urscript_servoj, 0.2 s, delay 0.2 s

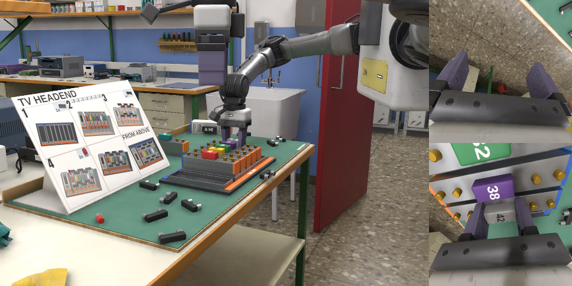R joints 79 51 -102 117 74 -75 3, 433 -224 87, 0 0 -100, 91 -41 0, 43. L joints 117 69 -103 109 103 -98 40, 454 392 353, 0 0 -100, 0 -100 0, 94. Torso joints 408. Base. Camera 409 1081 417, 6 -97 -25, -100 -7 -1
servoj([1.3790, 0.8907, -1.7758, 2.0467, 1.2953, -1.3148, 0.0527]) # right
rq_move(137) # right
servoj([2.0387, 1.2052, -1.8022, 1.9027, 1.7941, -1.7125, 0.6942]) # left
rq_move(0) # left
set_torso([0.408])
set_base([0.000, 0.000, 0.0000])

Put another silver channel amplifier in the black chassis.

servoj([1.3783, 0.8922, -1.7756, 2.0468, 1.2950, -1.3141, 0.0513]) # right
rq_move(91) # right
servoj([2.0378, 1.2055, -1.8027, 1.9034, 1.7935, -1.7115, 0.6944]) # left
set_base([0.000, 0.000, 0.0002])
